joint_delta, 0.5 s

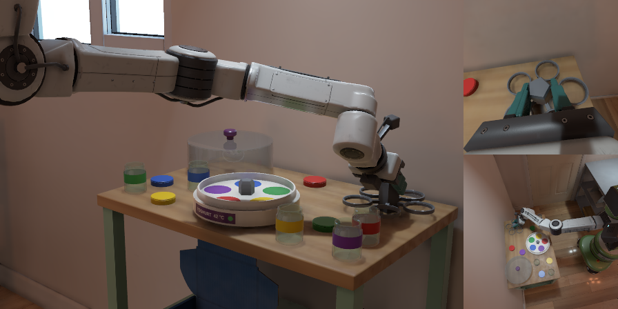R joints 3 84 99 55 -38 -58 101, 1030 -328 58, 79 -1 -62, -1 -100 0, 40. Torso joints 378. Camera -212 -854 469, 77 59 -25, 61 -79 0

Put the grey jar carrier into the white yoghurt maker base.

R500501499501499499501489
